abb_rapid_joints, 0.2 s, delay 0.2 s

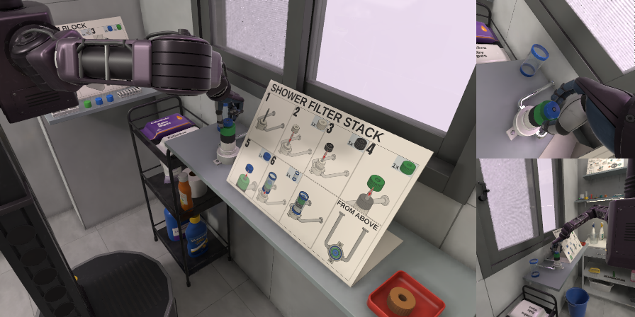R joints 110 66 -130 123 53 -42 54, 458 -211 132, -1 -1 -100, 94 35 -1, 40, tips 13 13 104, 20 66 106, 5 66 105, -8 34 56, -18 33 50. Torso joints 729. Base. Camera -23 -885 587, 50 64 -58, 79 -61 -1
MoveAbsJ [110.1,65.9,-129.8,123.5,53.3,-41.7,54.3], vmax, fine, tool0;
g_MoveTo 40.4;
Set_thumb [12.6,12.7,104.3];
Set_index [20.4,65.9,105.8];
Set_middle [5.3,65.6,105.3];
Set_ring [-8.3,33.8,55.5];
Set_little [-17.8,33.1,49.8];
Set_torso [728.7];
Set_base [0.0,0.0,0.0];

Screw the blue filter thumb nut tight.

MoveAbsJ [106.3,67.4,-124.0,111.2,100.4,-34.1,-18.4], vmax, fine, tool0;
g_MoveTo 40.6;
Set_thumb [12.6,12.8,104.3];
Set_index [20.4,65.7,105.8];
Set_middle [5.6,66.2,105.4];
Set_little [-17.4,33.2,50.3];
Set_torso [725.4];
Set_base [0.0,-0.1,0.0];
